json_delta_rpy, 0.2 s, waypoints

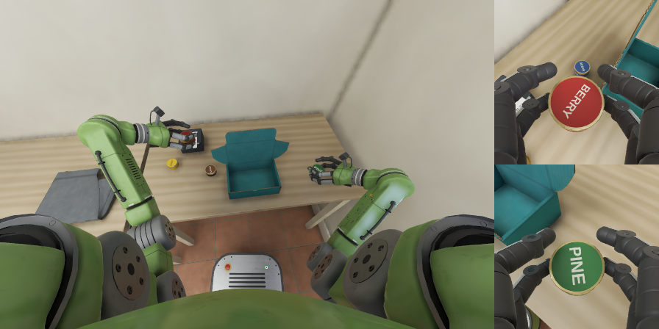R 474 -286 150, 59 57 -57, 70 -71 0, 40, tips 18 -28 146, 18 28 147, -18 31 147, -18 -31 147. L 543 221 274, 53 -63 -57, -76 -64 0, 40, tips 18 28 146, 18 -28 146, -18 -31 147, -18 31 147. Base. Head 0 56. Camera 103 0 729, 56 0 -83, 0 -100 0

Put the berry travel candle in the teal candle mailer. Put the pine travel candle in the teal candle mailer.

{"right": {"position": {"x": 0.4, "y": -0.5, "z": -0.2}, "rotation": {"roll": 0.1, "pitch": 0.4, "yaw": -0.7}, "index": {"index_x": 0.0, "index_y": 0.3, "index_z": 0.1}, "middle": {"middle_x": 0.0, "middle_y": -38.9, "middle_z": -15.9}, "ring": {"ring_x": 0.0, "ring_y": 39.1, "ring_z": -16.0}}, "left": {"position": {"x": 0.5, "y": 0.0, "z": -0.2}, "rotation": {"roll": -0.1, "pitch": 0.2, "yaw": 0.1}, "thumb": {"thumb_x": 0.0, "thumb_y": 0.3, "thumb_z": 0.2}, "index": {"index_x": 0.0, "index_y": 0.1, "index_z": 0.1}, "middle": {"middle_x": 0.0, "middle_y": 39.0, "middle_z": -16.0}, "ring": {"ring_x": 0.0, "ring_y": -38.9, "ring_z": -15.0}}, "base": {"forward": -11.3, "left": -13.4, "turn_left": 1.2}, "head": {"pan": -0.8, "tilt": -0.1}}
